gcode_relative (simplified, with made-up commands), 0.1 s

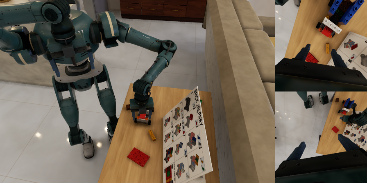R 416 15 505, 0 0 -100, 0 100 0, 110. L 418 258 125, 0 0 -100, 23 97 0, 71. Base. Camera 1013 58 929, -68 21 -70, 32 95 -3

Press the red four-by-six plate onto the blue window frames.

T2 G91 G1 X14.8 Y-6.7 Z-5.0 A0.0 B0.1 C3.7 S70.8
